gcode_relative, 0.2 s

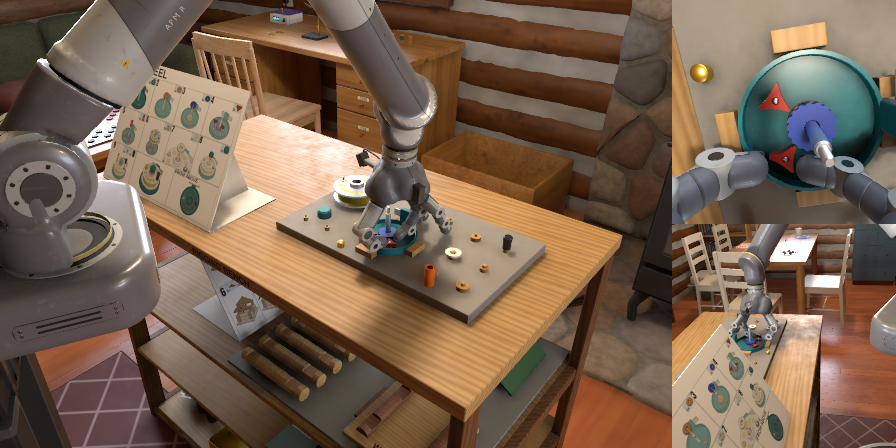R 586 112 38, -2 8 -100, 97 24 0, 20, tips 0 -24 158, 30 112 167, 0 19 160, -30 115 164. Base. Camera 159 -704 629, 31 80 -51, 93 -38 -2

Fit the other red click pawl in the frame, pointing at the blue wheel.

G91 G1 X-0.1 Y-1.4 Z8.3 A0.0 B0.0 C0.0 S22.3
